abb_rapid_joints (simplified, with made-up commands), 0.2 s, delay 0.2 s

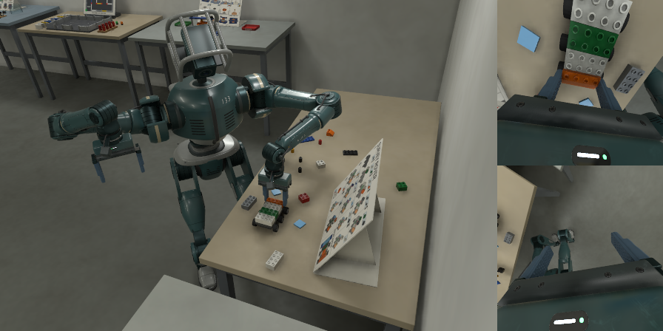R joints 139 69 -109 104 -66 112 -143, 370 -361 305, 0 0 -100, 0 -100 0, 110. L joints 97 37 -105 110 92 -78 26, 418 127 54, 0 1 -100, -72 -69 0, 62. Torso joints 305. Base. Camera 1444 -289 996, -78 25 -58, 35 93 -7
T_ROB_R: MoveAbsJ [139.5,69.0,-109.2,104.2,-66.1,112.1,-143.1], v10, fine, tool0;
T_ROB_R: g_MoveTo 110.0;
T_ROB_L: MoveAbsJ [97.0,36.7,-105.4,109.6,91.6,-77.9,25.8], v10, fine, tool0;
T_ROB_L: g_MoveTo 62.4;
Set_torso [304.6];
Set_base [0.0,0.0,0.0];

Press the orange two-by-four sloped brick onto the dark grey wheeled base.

T_ROB_L: MoveAbsJ [97.2,36.5,-105.1,109.4,91.9,-78.2,25.7], v10, fine, tool0;
T_ROB_L: g_MoveTo 52.4;
